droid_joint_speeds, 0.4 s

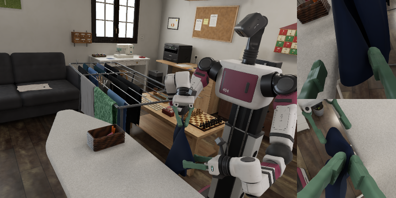R joints 40 2 110 -147 110 -19, 476 -6 1039, 40 51 -76, 79 -62 0, 4. L joints 28 19 62 -94 81 -94, 510 95 930, 18 -91 -39, -98 -14 -13, 66. Torso joints 772. Camera 1081 483 1413, -60 -72 -34, -79 61 8

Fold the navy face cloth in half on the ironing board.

[0.00, 0.00, 0.00, 0.00, 0.00, 0.00, 0.95, 0.01, -0.01, -0.01, -0.01, 0.00, 0.00, 0.81, 0.000]
